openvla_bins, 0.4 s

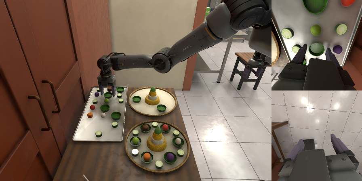R 817 -105 1264, 0 83 55, 97 -13 20, 94. L -173 18 1112, 0 84 55, -98 -12 18, 67. Base. Camera 1462, 0 -83 -55

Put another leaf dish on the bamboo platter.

128 128 128 128 128 128 255 128 130 129 128 128 128 181 128 128 128
